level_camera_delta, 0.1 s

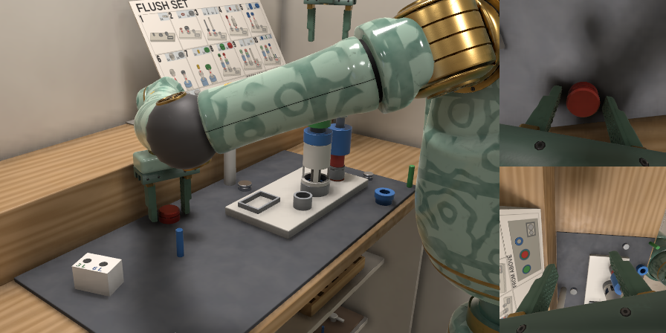R 183 184 1250, 0 100 0, 93 -1 -36, 68. L -148 456 897, 0 100 0, -86 0 -51, 55. Base. Camera 483, 0 38 93, 100 -1 0

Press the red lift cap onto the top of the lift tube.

R500500500 L501502500500500500500 B500500500
